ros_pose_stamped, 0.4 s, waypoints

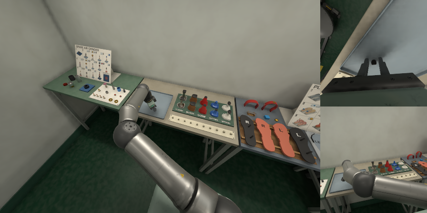R 544 414 23, 21 -20 -96, 70 71 0, 28. Base. Camera 7 176 707, 63 22 -75, 33 -94 0
pose: {position: {x: 0.5444, y: 0.4138, z: 0.0230}, orientation: {x: 0.375, y: 0.915, z: -0.055, w: 0.137}}
gripper: {position: 0.0284}
base: {forward: 0.0000, left: 0.0000, turn_left: 0.000}

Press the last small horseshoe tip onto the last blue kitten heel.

pose: {position: {x: 0.5461, y: 0.4123, z: 0.0175}, orientation: {x: 0.375, y: 0.915, z: -0.054, w: 0.137}}
gripper: {position: 0.0004}
base: {forward: 0.0000, left: 0.0001, turn_left: 0.000}
